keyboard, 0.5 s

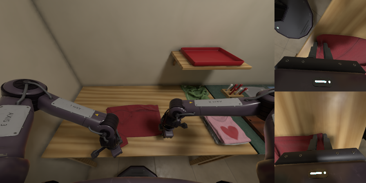R 173 632 241, 0 100 8, 0 8 -100, 19. L -127 632 150, -4 100 6, -52 -7 85, 19. Base. Head 0 45. Camera 645, 0 71 71, 100 0 0

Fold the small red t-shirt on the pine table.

R> w5 i1 x7 L> a2 w4 i1 j1 x8
